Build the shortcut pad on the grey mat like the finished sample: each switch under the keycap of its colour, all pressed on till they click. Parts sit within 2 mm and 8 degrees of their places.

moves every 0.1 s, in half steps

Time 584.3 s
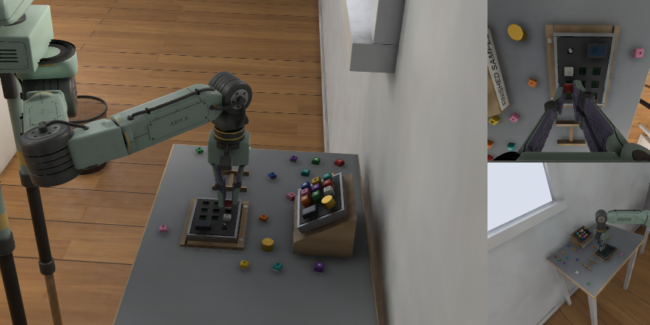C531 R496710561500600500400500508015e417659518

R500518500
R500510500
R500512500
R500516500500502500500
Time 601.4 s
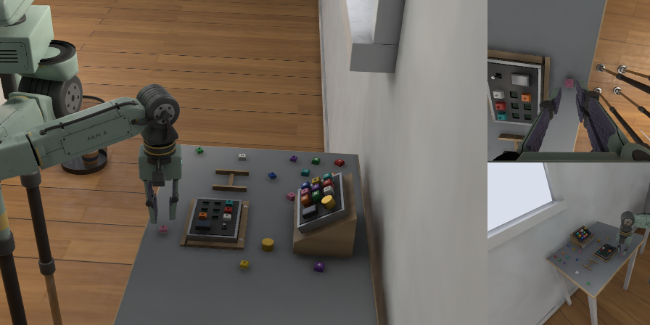C531 R462710549500600500400500495026e379665516

R500516500
R500532500500502500500
R499534501
R499522501
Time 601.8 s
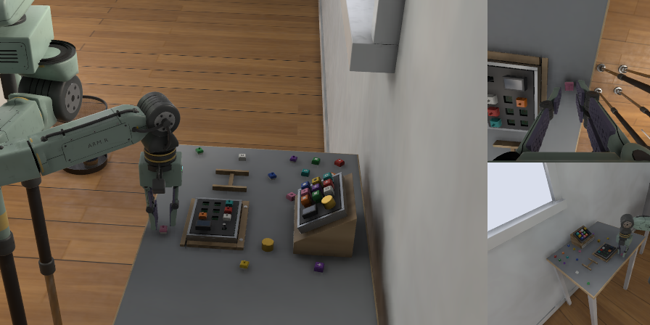C531 R462715549500600500400500496026e379667516

R500512500
hold
R500502500
R500500500500500500483
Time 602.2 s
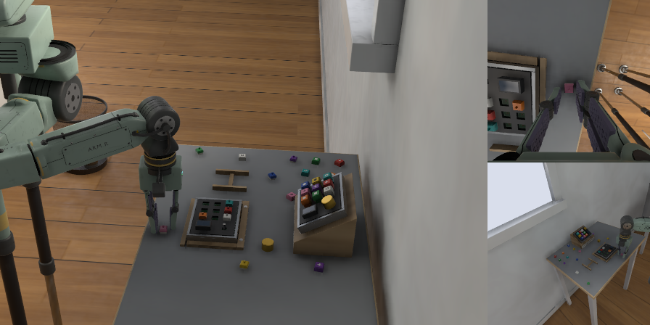C531 R462717549500600500400500496026e378668516

hold
hold
hold
hold
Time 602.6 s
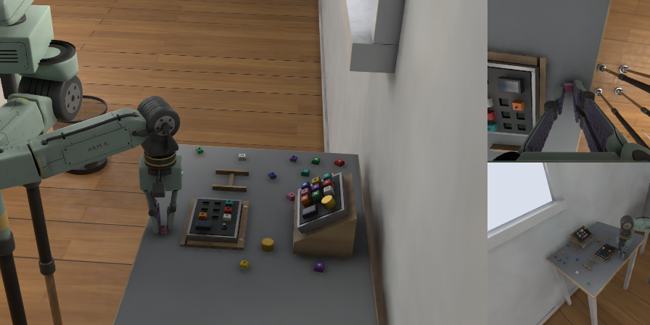C531 R462717549500600500400500496015e378668516

hold
hold
hold
R500498500
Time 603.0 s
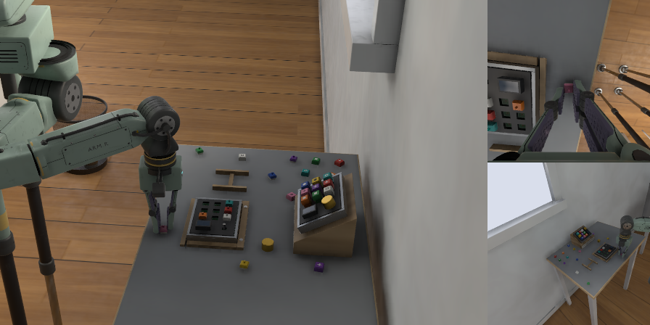C531 R462717549500600500400500496015e378668516

R500484500
R501468501e503480500
R513460507500502500500e518470499
R527462516500506500500
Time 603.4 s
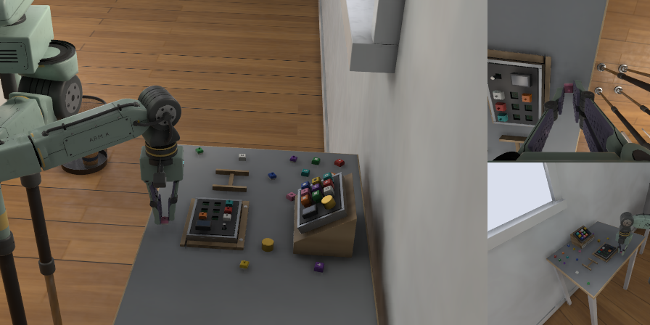C531 R463710550500600500400500497015e380665516

R549466530500508500500
R565470540500510500500
R573480546500510500500e593468500
R570492543500510500500
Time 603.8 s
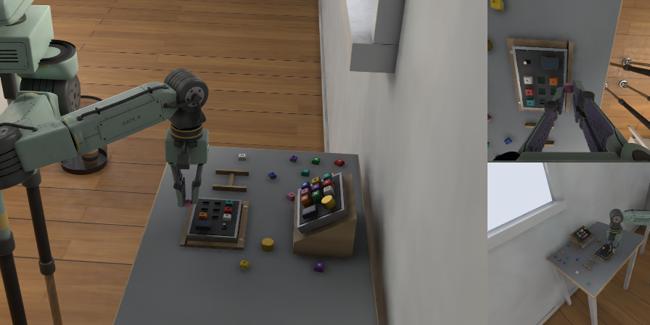C531 R476705558499600500400499504015e396659516

R554500534501508499500
R537506523500506497500
R520508511
R507508504
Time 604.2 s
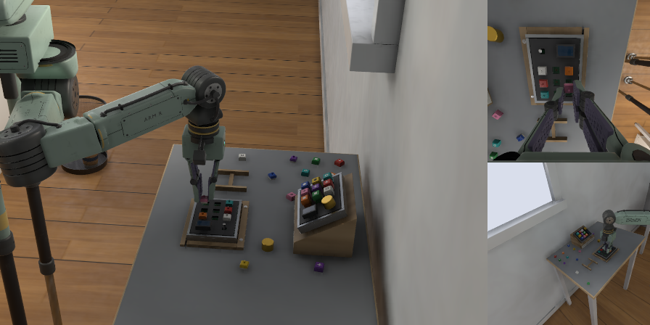C531 R483706562500600500400500508015e406657516

hold
hold
hold
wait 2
R499516499500502500500
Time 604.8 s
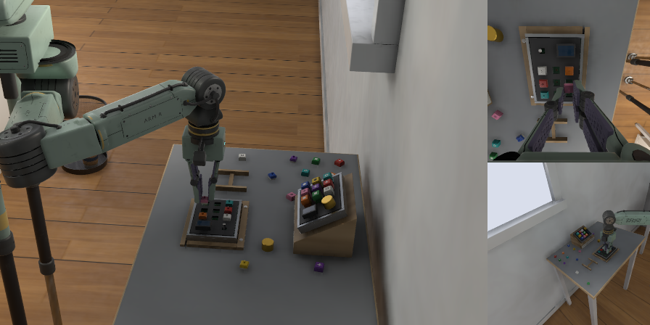C531 R483707562500600500400500508015e406658516

R499530499
R500530500
R500518500
R500510500
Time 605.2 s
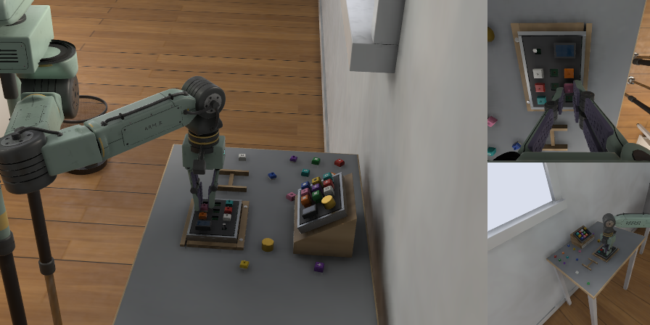C531 R483712562500600500400500508015e406661516

R500512500e501498501
R500518500
R500518500
R500512500
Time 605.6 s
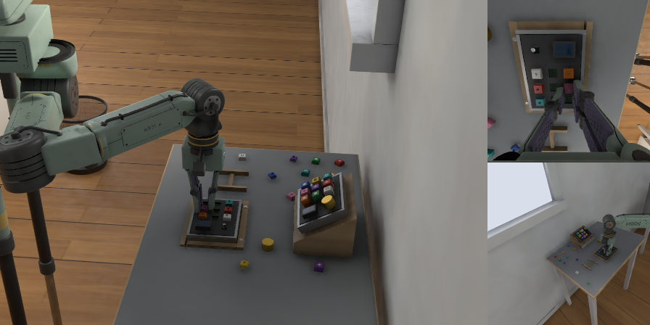C531 R483713562501600500400501509015e406660516

R500502500501500501510
R500500500501500501505
hold
hold
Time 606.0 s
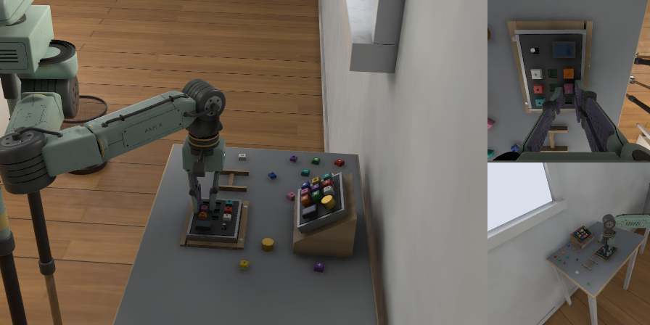C531 R483713562500600500400500509020e406661516

hold
hold
R500476500
R503456503500498500500
R517458517500492500500
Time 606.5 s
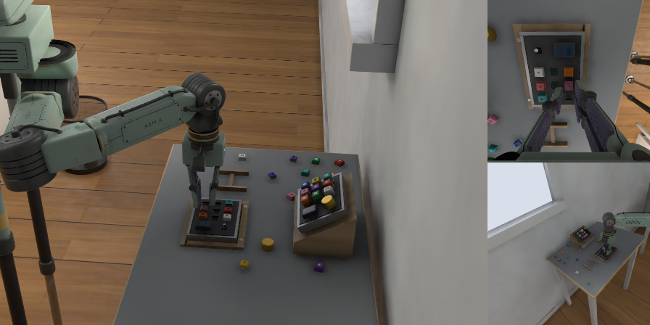C531 R483708563500600500400500508020e406659516

R535478536500486500506e551480512
R555490558500478500500e582484520
R568494574500474500500e597486527
R577498584500468500500
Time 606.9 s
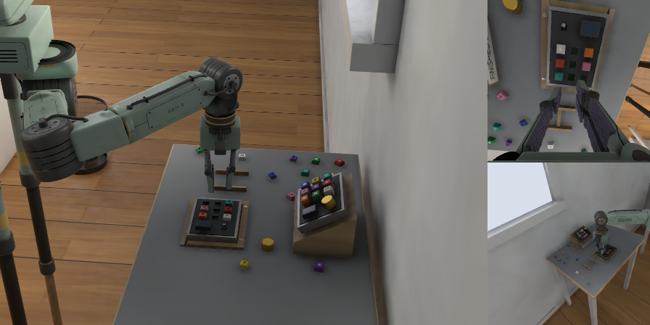C531 R493705573500600500400500494026e421656520

R577504584500468500500
R577506584500468500500
R577508584500468497500e600504556
R575514581500470497500e592504558
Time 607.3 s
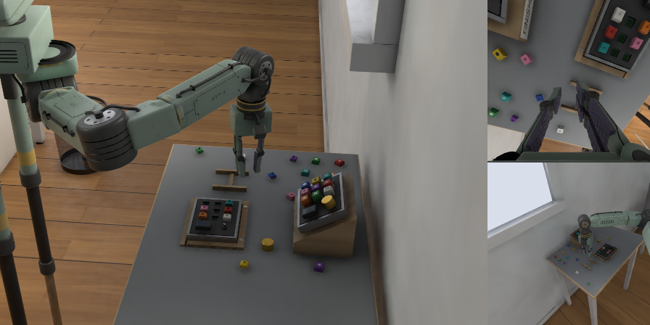C531 R509706590499600500404499472026e443656530

R566518572500474497500e578506556
R553518557501478499500e561510547
R537516537501484499500e535508530
R518512518
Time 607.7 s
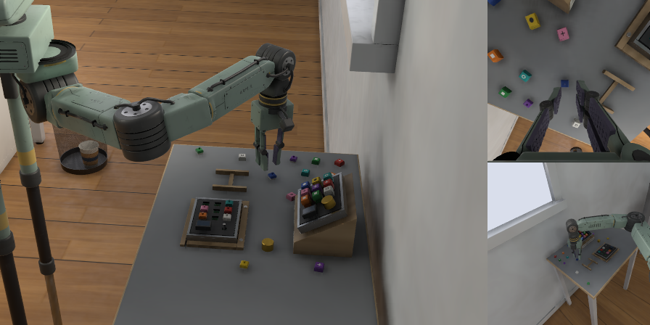C531 R520709602499600500410499457026e456657540

R506508506
hold
hold
hold
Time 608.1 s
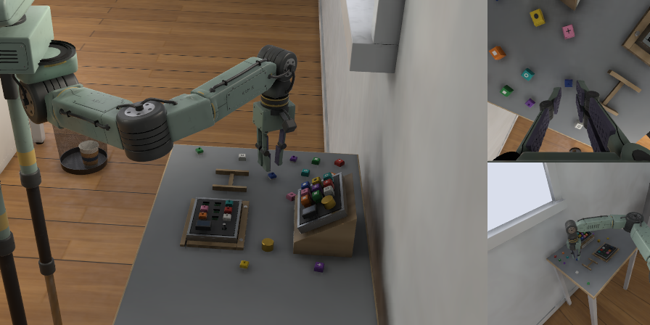C531 R521710603500600500410500456026e456658540

hold
hold
R500516500
R501532499500502500500
R501534499
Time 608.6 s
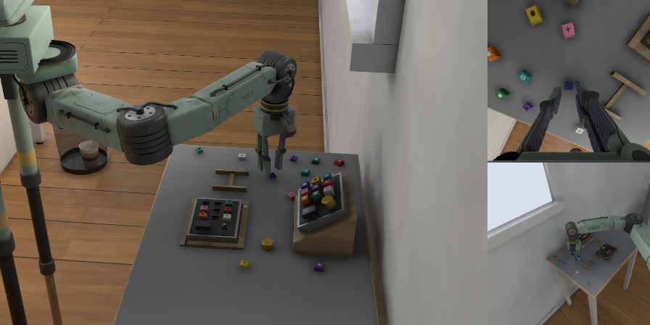C531 R521714603500600500410500457026e457659540

R500524500
R500512500
R500506500
hold
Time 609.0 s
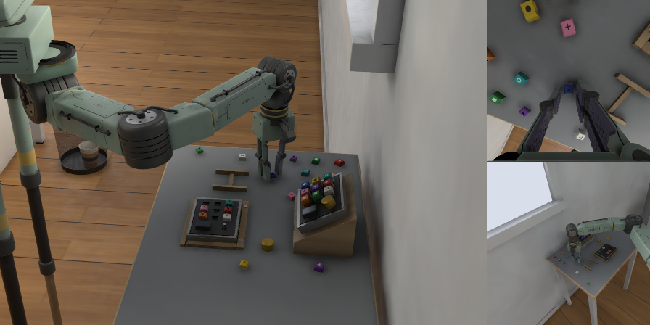C531 R521717603500600500410500457026e457661540

R500500500500500500483
R500500500
hold
hold
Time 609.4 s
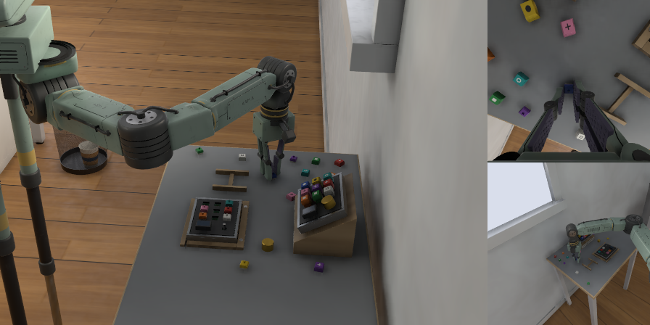C531 R521717603500600500410500457015e457662540

hold
hold
hold
hold
R500498500
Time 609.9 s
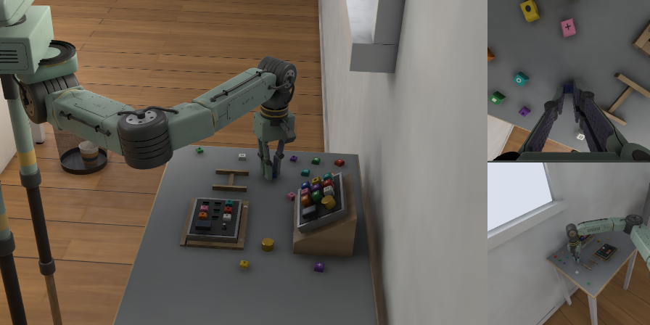C531 R521717603500600500410500457015e457662540

R500482500
R497466497500502500500
R485462487500506500500e484474490
R470464473500514500500
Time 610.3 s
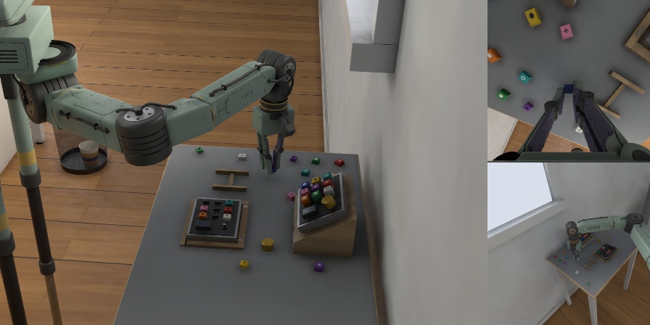C531 R520712602500600500409500458015e455659539

R451466456500522500500
R435470440500526500500
R425474430499530501500e414484444
R420482427500530503500e408488447
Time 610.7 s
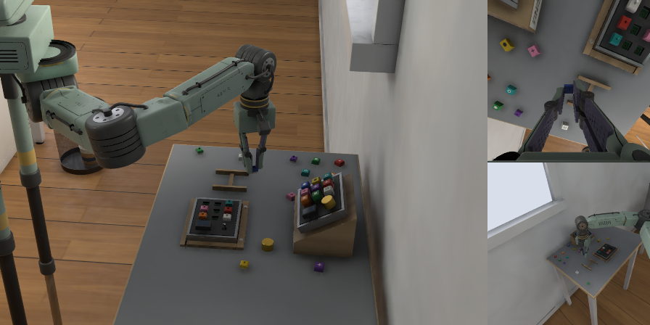C531 R508705591501600500403501475015e442655529

R421490429500530503500e404492451
R418496426501532501500e397498456
R425500430501530501500
R431506436500526503500
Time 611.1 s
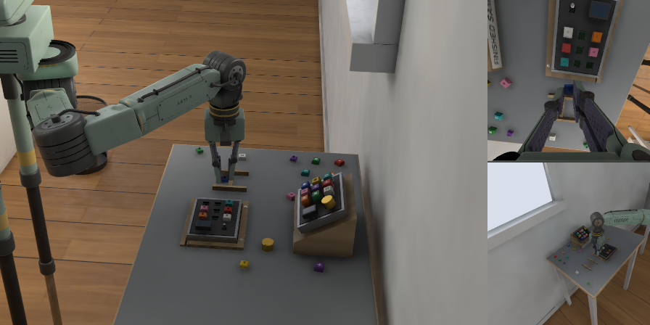C531 R492704576501600500400501497015e421655520

R448510453500520503500
R466512469499514501500
R482510484
R494508494
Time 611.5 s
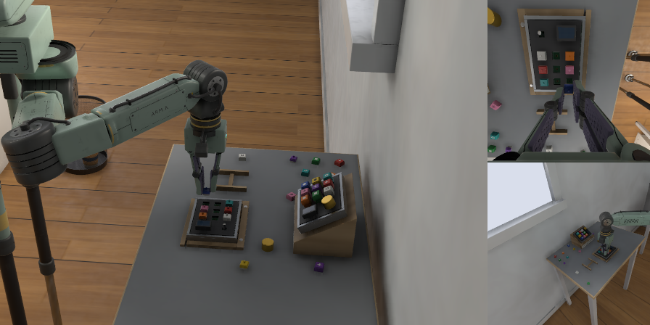C531 R484706569500600500400500507015e410657517

hold
hold
hold
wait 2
R499516499500502500500
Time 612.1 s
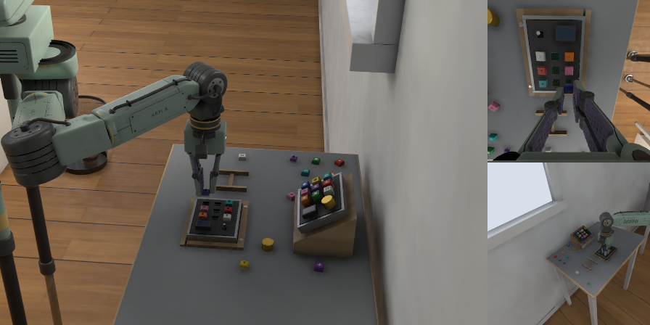C531 R484707569500600500400500507015e410657517

R500530497e494508497
R500530497
R500518500
R500512500
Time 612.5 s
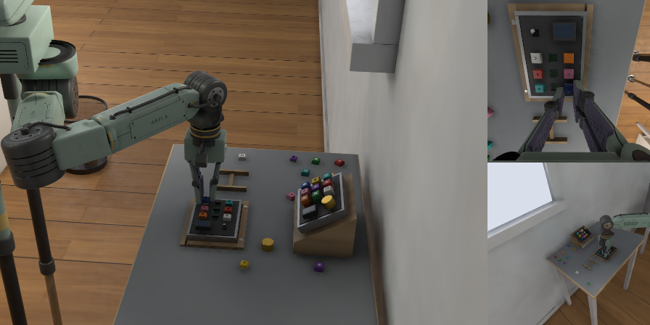C531 R484712569500600500400500508015e410659517

R500512500
R500516500
R500518500
R500510500
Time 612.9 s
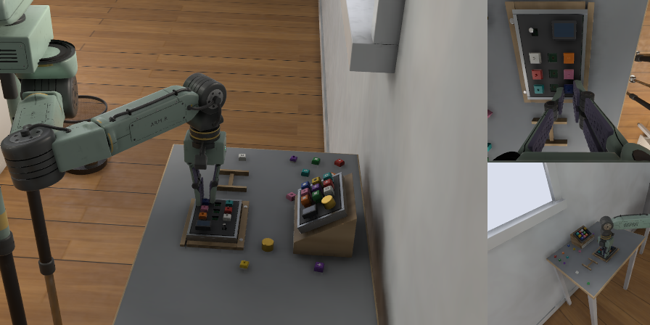C531 R484713569501600499400501508015e410660517

R500502500501500501510
R500500500501500501505
hold
hold
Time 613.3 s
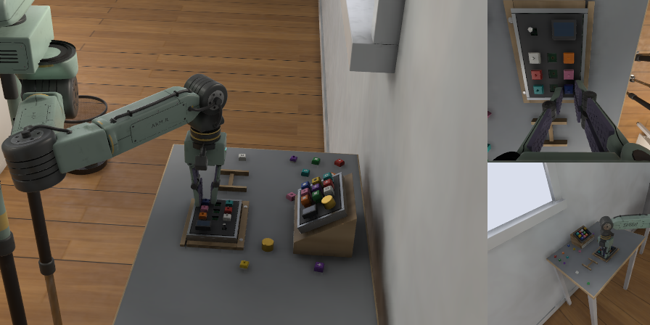C531 R484713569500600500400500508020e410660517

hold
hold
R500476500
R500454503500498500500
R497458520500494500500e511476506
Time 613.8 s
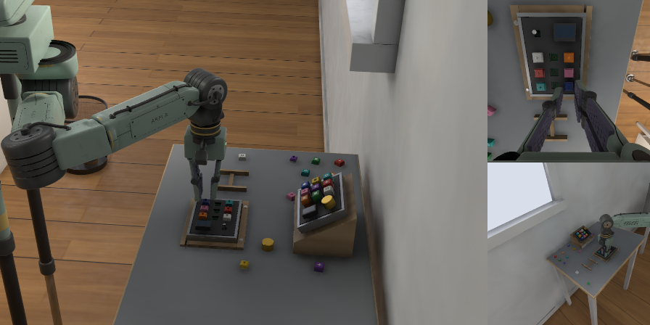C531 R484708569500600500400500508020e410658517

R494480545500488500506e520480506
R491492573500482500500e540482512
R491494590500478500500e558490516
R490496600500474500500e568490520
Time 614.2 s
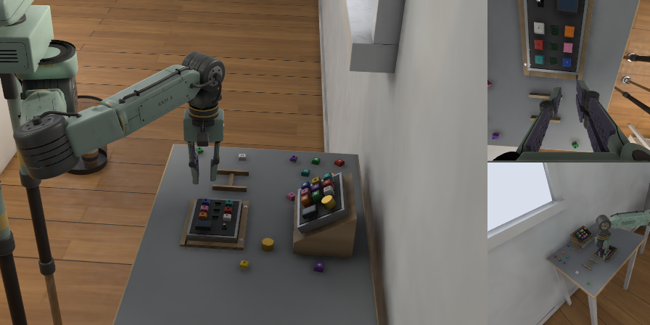C531 R482705582500600500400500497026e417654519

R488500605500472500500e575486527
R488502607500474500500e580486533
R488504607501474501500e585488540
R488508607503474500500e585492546
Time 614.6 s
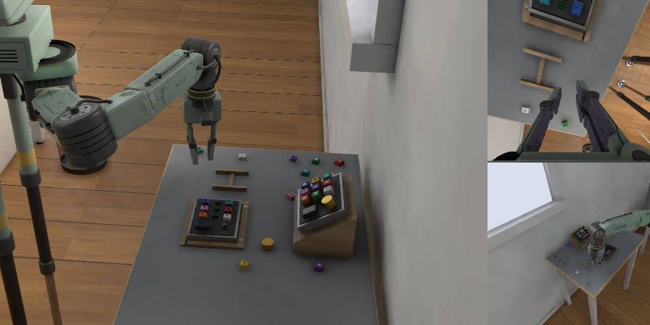C531 R480705603500600499403500478026e434651526

R488510605503474500500e585494551
R488512599501474501500e582496554
R490514586501476501500e572500553
R491514568501482499500e555502544
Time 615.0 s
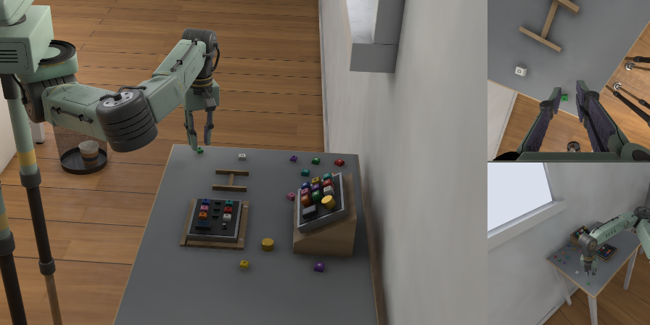C531 R477708623499600499408499460026e451650537

R496514547501488499500e537502531
R498512524
hold
R500502500
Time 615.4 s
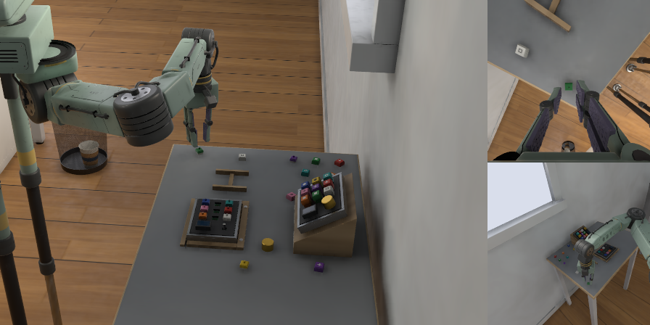C531 R477710630500600500410500455026e456650542

hold
hold
hold
hold
R500516500500498500500
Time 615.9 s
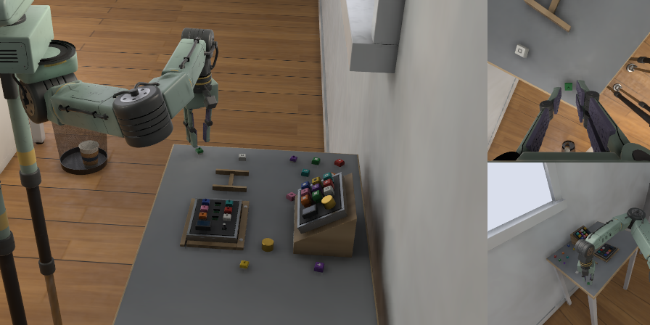C531 R477710630500600500410500455026e456651541

R500530500
R500532500500498500500
R500522500
R500512500
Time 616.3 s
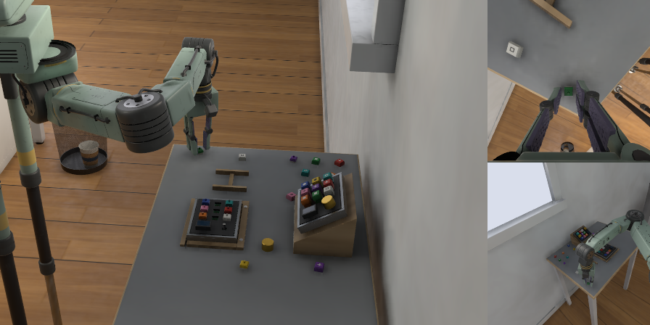C531 R477716630500600500411500454026e457654541

R500506500
hold
hold
R500500500500500500483
hold
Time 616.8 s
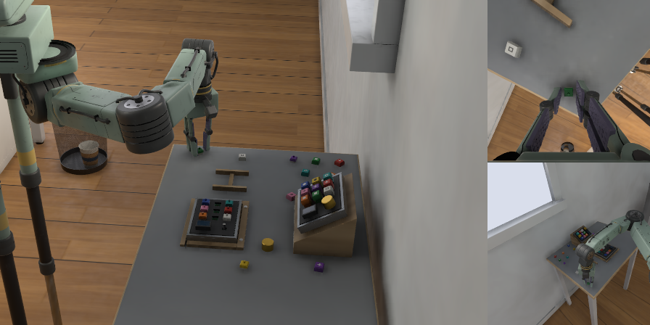C531 R477716630500600500411500454025e457654541

hold
hold
hold
hold
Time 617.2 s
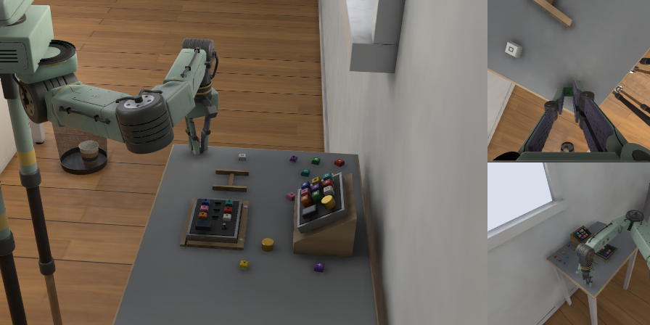C531 R477716630500600500411500454014e457654541

R500500500
R500488500
R501472496
R504466479500504500500e479482484
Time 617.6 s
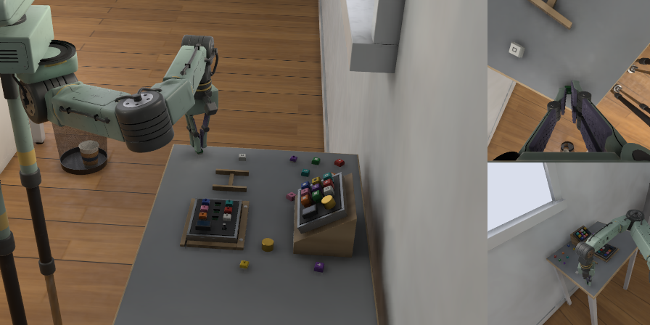C531 R477713629500600500411500454008e456653541

R504474470500506500500
hold
R501498493
hold
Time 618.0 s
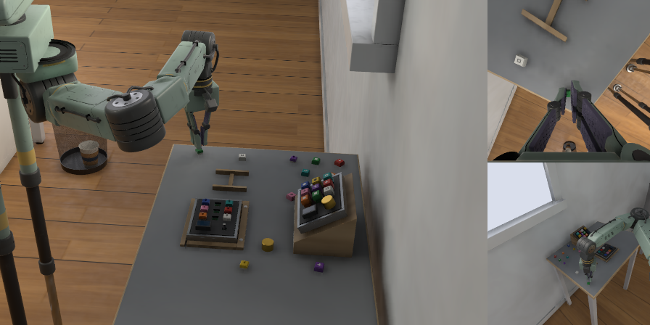C531 R477710626500600500410500457008e453651538

R500500500
hold
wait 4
R497498506500500500518
R494496511500498500500
